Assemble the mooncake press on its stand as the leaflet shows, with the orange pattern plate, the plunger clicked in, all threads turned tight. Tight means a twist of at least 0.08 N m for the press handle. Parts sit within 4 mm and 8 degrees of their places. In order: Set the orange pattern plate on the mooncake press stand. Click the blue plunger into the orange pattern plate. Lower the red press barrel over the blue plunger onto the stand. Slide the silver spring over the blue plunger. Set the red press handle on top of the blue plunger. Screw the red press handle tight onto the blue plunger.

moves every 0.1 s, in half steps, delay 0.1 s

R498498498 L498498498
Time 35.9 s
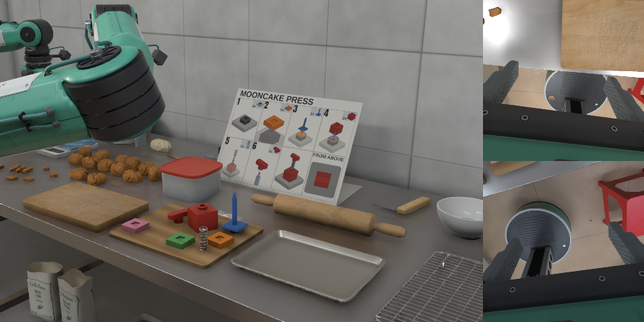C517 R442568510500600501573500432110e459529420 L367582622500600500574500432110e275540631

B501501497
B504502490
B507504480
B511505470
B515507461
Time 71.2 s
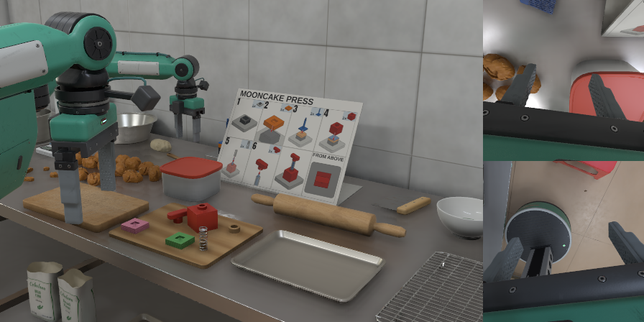C517 R448568427501600500485500401110e383529361 L462611659500600501571500430068e371555677

L515502389498508500500
L513504391500508500500
L513504391500510500500
L515502391498510500500
L515502389498510500500
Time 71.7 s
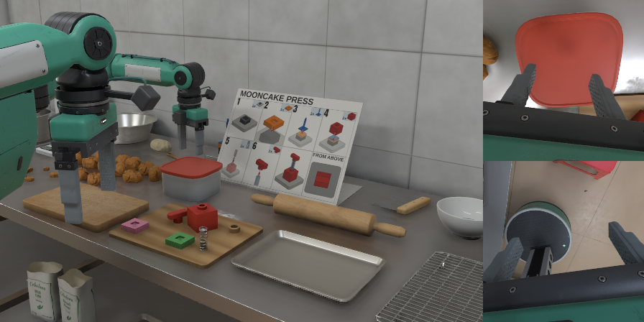C517 R448568427501600500486500401110e383529361 L466612630500600501565500424068e388554676

L515504391500508500500
L515504391500508500500e593496476
L515502391498510500500e597494470
L515502391498510500500e596494462
L515504391500508500500e600498456
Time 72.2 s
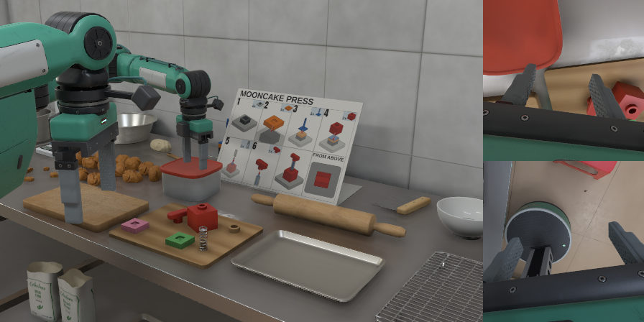C517 R448568427501600500486500401110e383529361 L471613601500600500558500419068e412553669

Re502500502 L515504391500508500500e598498448
L515504393500510500500e596498442
L516502397498510498500
L514502403498508498500
L509502424500506500500
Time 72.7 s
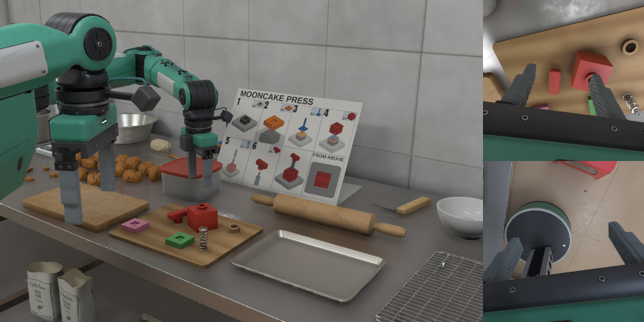C517 R448568427501600500486500401110e383529361 L476615573500600500551500414068e436553654

L506500446500504500500
L503498472
hold
hold
L498500502
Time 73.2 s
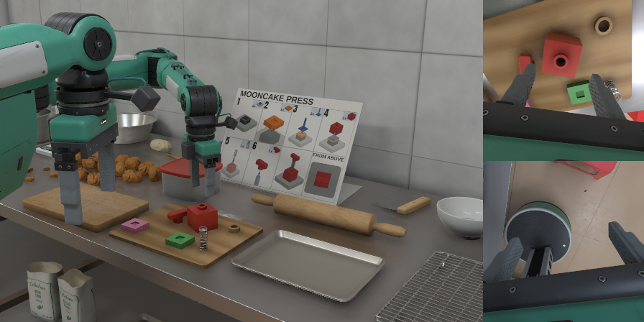C517 R448568427501600500486500401110e383529361 L477615562500600500549500413068e442553648

hold
hold
L498500502
L498500504
hold
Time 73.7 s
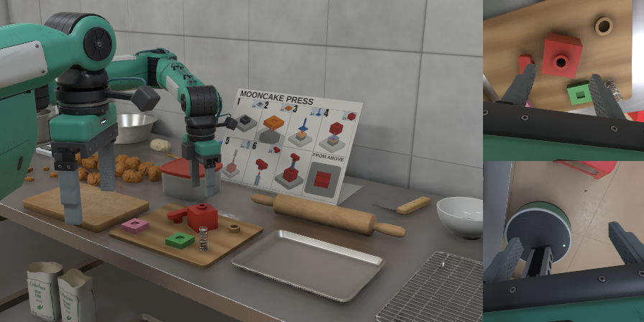C517 R448568427501600500485500401110e383529361 L478615563500600500549500413068e442554649

hold
hold
L498518502
L498538502
L496548502500502500500e504512496
L496548502
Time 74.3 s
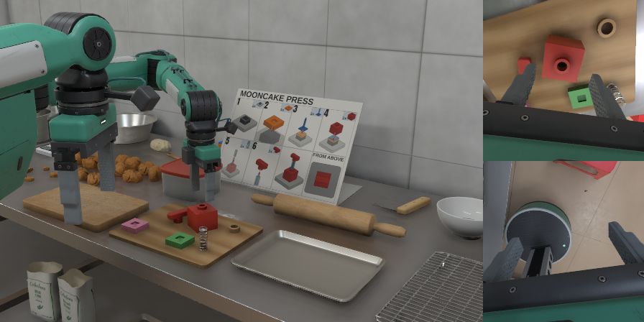C517 R448568427501600500486500401110e383529361 L478620563500600500549500413068e442555649

L498540502
L498530500
L498514500
L498504500
hold
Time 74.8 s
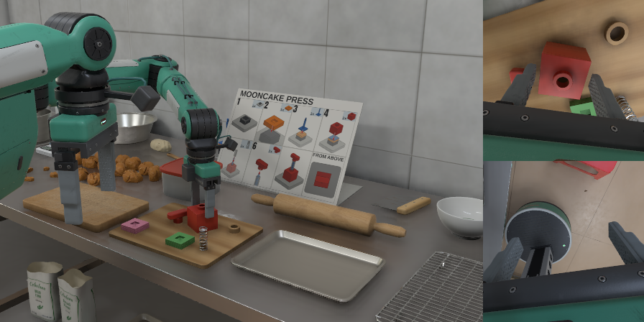C517 R448568427501600500486500401110e383529361 L477629563500600500549500413068e442558648

L500498500500500500493
hold
L498498500500500500493
L498498500500500500493
L498498500500500500493
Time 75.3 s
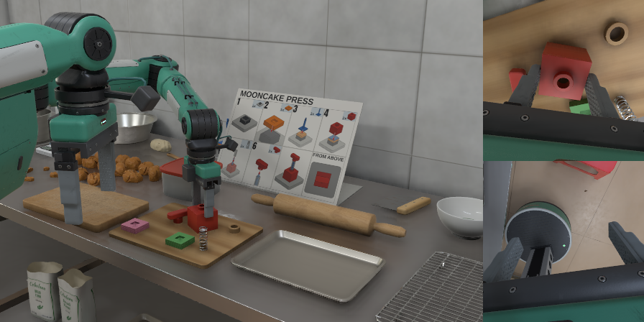C517 R448568427501600500485500401110e383529361 L477629563500600500549500413056e442558648

hold
hold
L498498500500500498493
L498498500500500498504
hold
L498498502
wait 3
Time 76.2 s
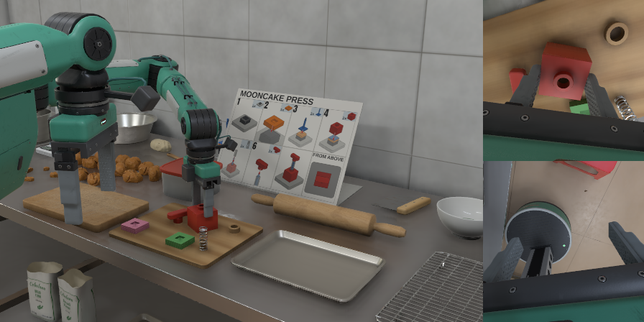C517 R448568427501600500486500401110e383529361 L477629563500600500549500413055e442558648

L498476500
L498452502
L498424506
L497408516500498500500
L494414546500496502500
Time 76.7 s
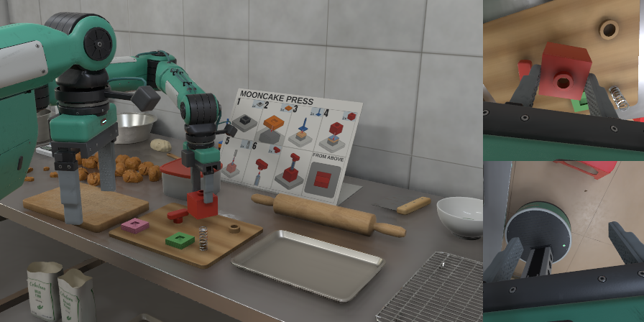C517 R448568427501600500486500401110e383529361 L477617564501600500549500413055e441555649

L491434578500494502500e442474549
L488456603500492500500
L489468609500492500500
L489474611500492500500
L489474609502492500500
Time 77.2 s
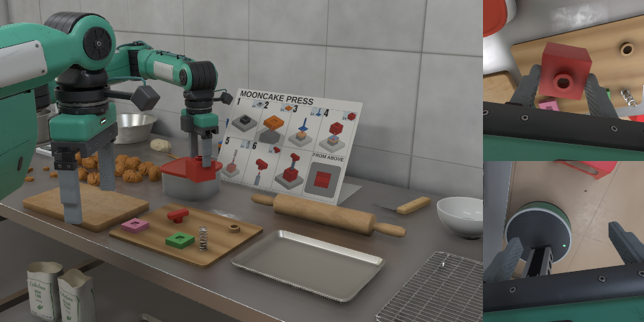C517 R448568427501600500486500401110e383529361 L475604587500600499554499416055e424550662

L489474609502492500500
L489474609500492500500
L489474609500492500500
L489474611502490500500
L491472609502490500500
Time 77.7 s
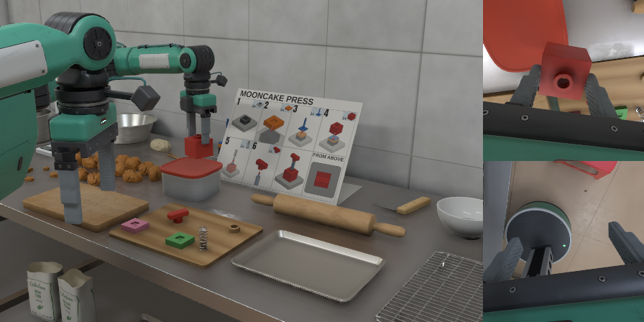C517 R448568427501600500485500401110e383529361 L472596619500600500561500421055e397552674

L489472609500492500500
L489472609500492500500
L489474609502492500500
L491474609502492500500
L491474609502492500500
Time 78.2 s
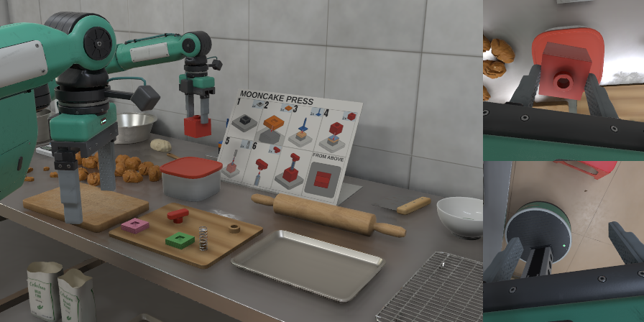C517 R448568427501600500485500401110e383529361 L470590645500600500566500425055e385554677

L491474609502492500500e476508503
Re502504500 L493476610502492500500e486508501
L503482610500490500500e500502498
L515488609500490500500e512494499
L529500605502492500500e530492497
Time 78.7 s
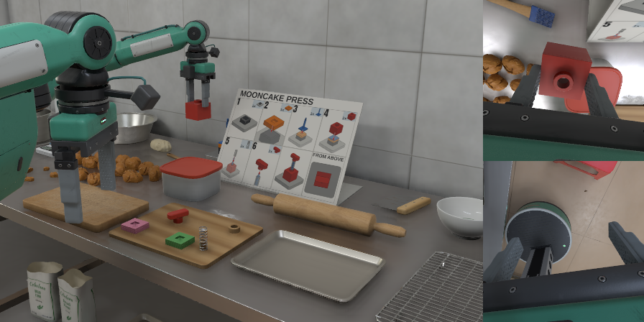C517 R448568427501600500486500401110e383529361 L469585675500600499572499431055e379555677

L540508600502492500500e548492494
L552516596502492500500
L562522589502492498500
L566524583504492498500
L561524575504492500500
